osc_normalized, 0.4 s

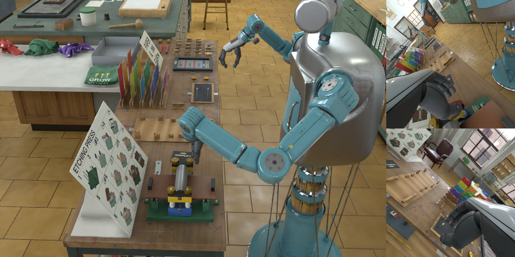R 344 -420 211, 0 0 -100, 100 0 0, 27, tips 14 26 124, 21 68 125, 4 68 125. L 489 203 119, 0 9 -100, -3 100 9, 27, tips 19 -28 124, 24 -70 125, 7 -70 125. Base. Camera 461 1332 949, 3 -85 -53, -100 -3 0

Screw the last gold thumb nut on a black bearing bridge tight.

[0.000, 0.000, 0.000, 0.000, 0.000, 0.000, 0.43, 0.000, 0.000, 0.000, 0.000, 0.000, 0.000, 0.000, 0.000, 0.000, 0.117, 0.100, -0.003, -0.127, -0.014, -0.006, 0.35, -0.033, 0.019, -0.002, 0.000, 0.000, 0.000, 0.000, 0.000, 0.000, 0.000, 0.000, 0.000]
